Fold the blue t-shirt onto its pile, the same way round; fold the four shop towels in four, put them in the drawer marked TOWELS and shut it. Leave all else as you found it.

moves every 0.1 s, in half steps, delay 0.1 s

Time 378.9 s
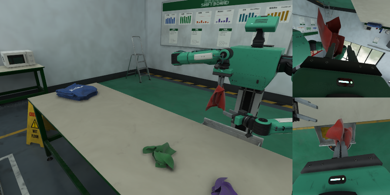C522 R627591517500600500418500557003e566555585 L628620483461507592408500461038e741611445

R501500504500468500500 L487498518500504500500
R500498503500472500500 L488496514
R501498501500478500500 L491496511500502500500
R501498501500484500500 L494496508
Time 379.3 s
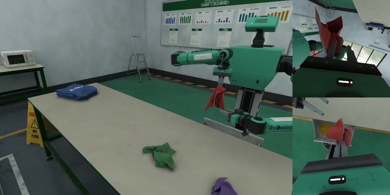C522 R627592518500600500407500538003e566556585 L625620487463507593407500463036e737612446

L497496506500502500500
R501498501500498500500
hold
hold
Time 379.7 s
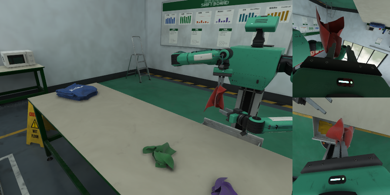C522 R627592517500600500407500536003e566556585 L624620487464507593407500464036e736612446

hold
hold
L504498502
hold
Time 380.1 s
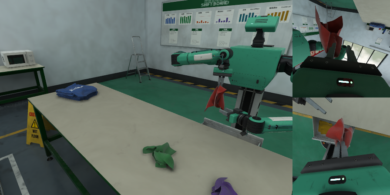C522 R627592518500600500407500536003e566556585 L625620487464507593407500464036e736612446

hold
hold
hold
hold
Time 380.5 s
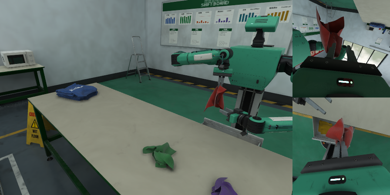C522 R627592518500600500407500536003e566556585 L625620487464507593407500464036e737612446

hold
hold
hold
hold
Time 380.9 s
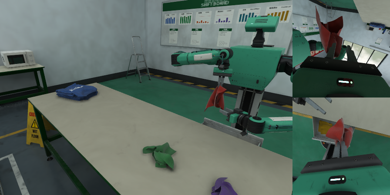C522 R627592518500600500407500536003e566556585 L625620487464507593407500464036e737612446

hold
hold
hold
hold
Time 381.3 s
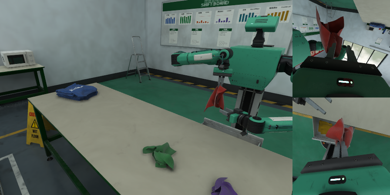C522 R627592518500600500407500536003e566556585 L625620487464507593407500464036e737612446

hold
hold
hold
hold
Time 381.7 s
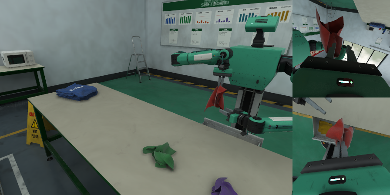C522 R627592518500600500407500536003e566556585 L625620487464507593407500464036e736612446

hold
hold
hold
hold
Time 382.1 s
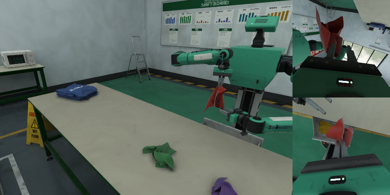C522 R627592518500600500407500536003e566556585 L625620487464507593407500464036e736612446

L496496507500506500497
L490494513500512500495
L481492521499520501500
L478492526499524501496
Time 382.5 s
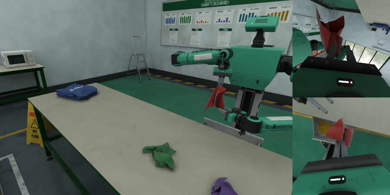C522 R627592517500600500407500536003e566556585 L622619489474507596403500474027e730611447

L478490529500526500500
L480492528499528499497e422478517
L481492526500528500500e419476519
L484494524500526500500
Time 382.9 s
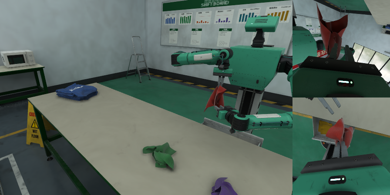C522 R627592518500600500407500536003e566556584 L617618494491507599400500491024e714607450

L487498527500516500500
L488498528499508501500
L495500535
L501500538
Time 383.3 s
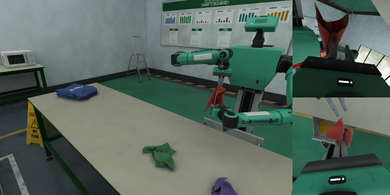C522 R627592518500600500407500536003e566556584 L615618500500507600400500500024e707607454

L505502540
L508500537
L509500530
L508500520e504502499
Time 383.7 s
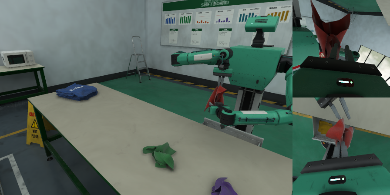C522 R627592518500600500407500536003e566556585 L616618508500507600400500500024e708610455

Re500496500 L505500511
hold
hold
hold
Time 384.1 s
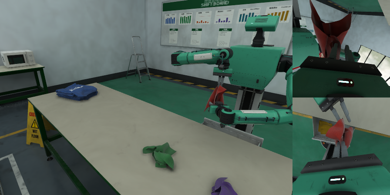C522 R627592518500600500407500536003e566555585 L616618509500507600400500500024e709609455

hold
L503498500
hold
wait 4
L501498501500500500488
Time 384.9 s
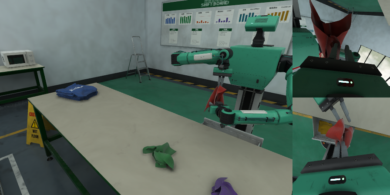C522 R627592518500600500407500536003e566555585 L616618509500507600400500500024e709609455

hold
hold
hold
L503498500500500500488
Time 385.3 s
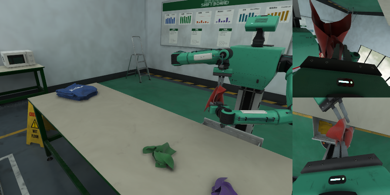C522 R627592518500600500407500536003e566555585 L616618509500507600400500500003e708609455

hold
hold
hold
hold
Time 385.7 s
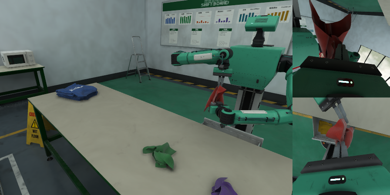C522 R627592518500600500407500536003e566555585 L616618509500507600400500500002e708609455

hold
hold
hold
hold
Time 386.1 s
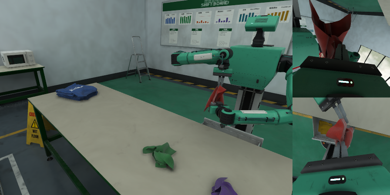C522 R627592518500600500407500536003e566555585 L616618509500507600400500500002e709609455

hold
hold
hold
R501492501500502500500 L507486496494498500500
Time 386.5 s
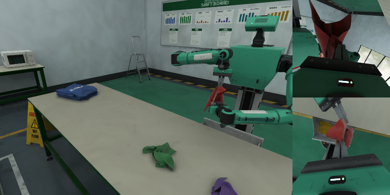C522 R627592518500600500407500536003e566555585 L616618509499507600400500499002e709609455

R501484501500504500500e498474507 L513472490490496498500
R501476501500508500500e500454508 L519454482484492498500e528470462
R500470503499510501500e500462508 L526442478480490500500
R500466503499510501500 L527434474477490500500
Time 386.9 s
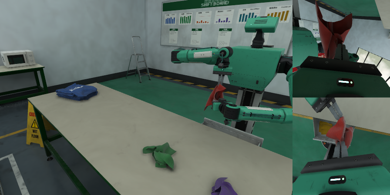C522 R627586518500600499409500541003e566548586 L620608505493520598400500493002e715603447

R498470504500510500500 L527442477479492498500
R497468503501512499500 L523438475479492498500
R496470504500512500500 L525438476477490497500e526440464
R496468504501510501500 L526436478477490497500e528434465
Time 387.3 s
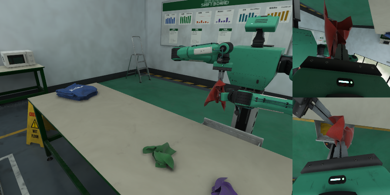C522 R625580518500600500413500549003e566544587 L625595499487536593401501486002e722591439

R498468504501512501500 L526438478476490498500
R498468504500512500500 L526438481473490495500
R497468506500512500500e503468511 L527438482469490494500
R494468506500514500500e505450517 L530438485468490492500
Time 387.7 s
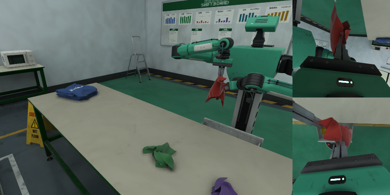C522 R625575519500600500417500555003e566539588 L629584495483552584402501479002e727577433

R496468507500514500500e504460516 L533438488468490492500
R497470506500512500500 L533442491470492492500
R497474506500510500500 L528450492475492494500
R497480503500510500500 L521460493479494495500
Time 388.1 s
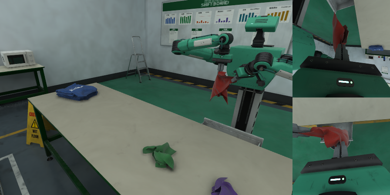C522 R624568520500600500422500563003e567533591 L636572493481569569404501472002e731561430

R497486503500506500521 L516472496486496497500
R498492504 L510484499493498498500
R501496504500502500500 Le501490499
hold
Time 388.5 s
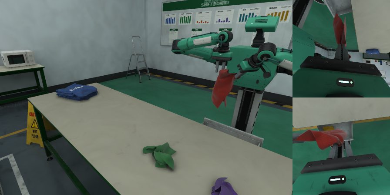C522 R623566520501600500424501565024e567532591 L638568492480574564404500470002e732556430

hold
hold
R500498503 L503496503497498500500
R491490508502504496500 L506488500493498498500
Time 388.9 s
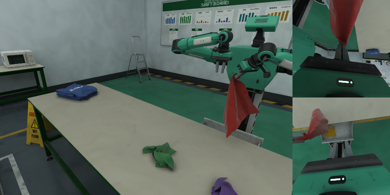C522 R623567520501600500424500565024e567532591 L638568492480575564405500470002e732555430

R478480518503510492503 L508478500487498495500
R464472526505518485500 L513466499476498492500
R455470532506524480500 L516460499469498491500
R454474530506526478500 L516460499468496489500
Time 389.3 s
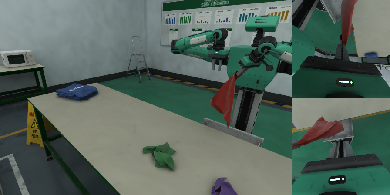C522 R615561525513599503435507576027e565533600 L641561491484586549405500468002e730546430

R458482526506524478503 L514466497468496489500
R466492516506522478500 L513472499472498491500
R471502511506522475500e495520535 L510476499479498492500
R474514508505522473500 L508480500482498493500e486460514
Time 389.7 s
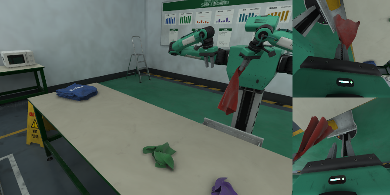C522 R607560528532595503451514586030e563538610 L642555491489594532406500466002e726535433

R476524507503522475500 L508482503483498494500e488460514
R474536505503522475500 L508482503485498495500
R476544504505520473503 L510486502485498495500
R477550499505520473500 L507486502483498494500
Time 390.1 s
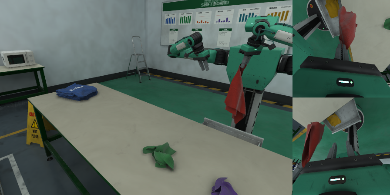C522 R601568529551586500468519593033e562546617 L644552491493598520406500465002e724527436

R480556500503520475500 L507486502483498494500
R482558498503522475500 L508488500486500494500
R483560497503522472500 L508488500486500494500
R487558495502522473500e502540523 L507492499485498495500
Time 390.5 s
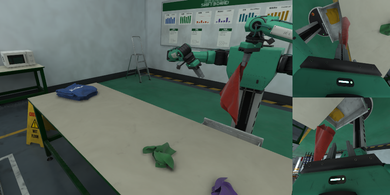C522 R597581528567574493487521597033e562556624 L645550491497600509407501464002e721522439

R490556493503520475503e502536517 L507494499485498495500
R495552491505518473500e503534511 L506496500487498495500e491478514
R499552490503518472504e503538506 L504498499490498496500e497476514
R503546489503516472500e503538500
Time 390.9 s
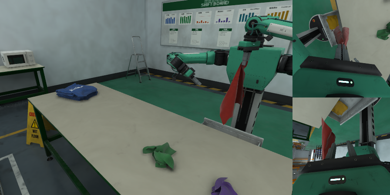C522 R595592527577562486503519598037e562563627 L645549491500600501407501463002e720516442

R506544486504514469500e503540494
R510544482504514469500e504540496 L504498499
R512546480504514469500e504540490
R515546481504512469500
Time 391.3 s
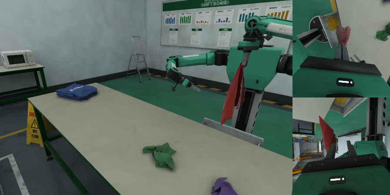C522 R596602523588543479517514598037e563572627 L645549490501600500407501463002e720515442

R517546478502512470503
R520546475504514469500e513566485
R522544474504514469500e520582486
R523542475502512470500e523582486
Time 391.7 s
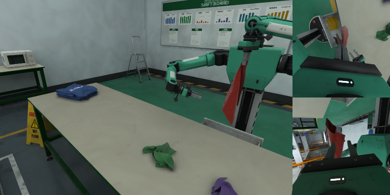C522 R600613517593520470530505595040e566585625 L645549491500600500407501463002e720515442

R523538478501510475500e524572488
R520528481500508480500e521558488
R514520486503508486500e517542492
R509510492502504493500
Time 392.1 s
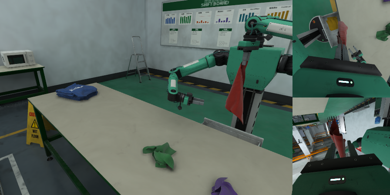C522 R603619513593507465536500593040e570597623 L645549491500600500407501463002e720515442

hold
R503498500
hold
hold
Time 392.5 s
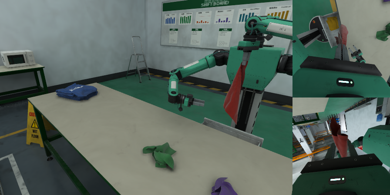C522 R603619513593507465535500594040e571598623 L645549491500600500407501463002e720515442

hold
R506498500
L506498500
hold
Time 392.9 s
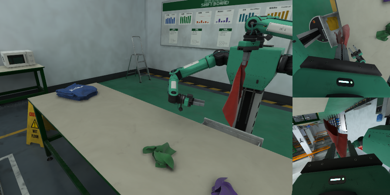C522 R604619513593507465535500594040e571598623 L645549491501600500407501463002e720515442

hold
hold
hold
hold
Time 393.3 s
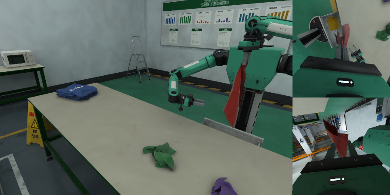C522 R604619513593507465535500594040e571598623 L645549491501600500407501463002e720515442

hold
hold
hold
hold
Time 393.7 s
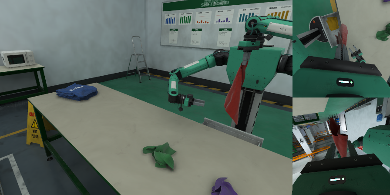C522 R604619513593507465535500594040e571598623 L645549491500600500407501463002e720515442

hold
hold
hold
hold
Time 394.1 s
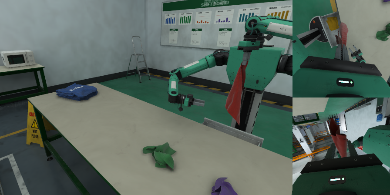C522 R604619513593507465535500594040e571598623 L645549491500600500407501463002e720515442

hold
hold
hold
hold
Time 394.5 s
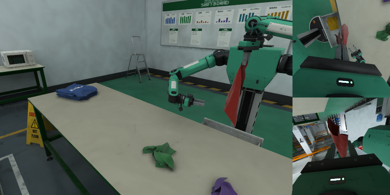C522 R604619513593507465535500594040e571598623 L645549491500600500407501463002e720515442

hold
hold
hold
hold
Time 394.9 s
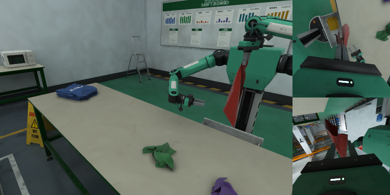C522 R604619513593507465535500594040e571598623 L645549491501600500407501463002e720515442

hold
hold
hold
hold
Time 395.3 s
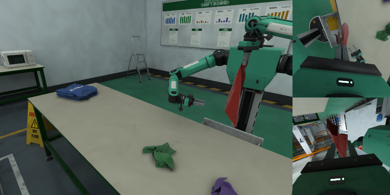C522 R604619513593507465535500594040e571598623 L645549491500600500407501463002e720515442

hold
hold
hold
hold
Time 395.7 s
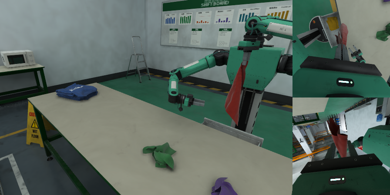C522 R604619513593507465535500594040e571598623 L645549491500600500407501463002e720515442

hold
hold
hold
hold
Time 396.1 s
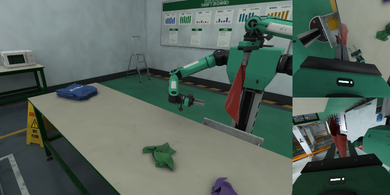C522 R604619513593507465535500594040e571598623 L645549491500600500407501463002e720515442

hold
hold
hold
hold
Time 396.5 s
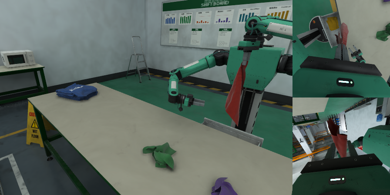C522 R604619513593507465535500594040e571598623 L645549491500600500407501463002e720515442

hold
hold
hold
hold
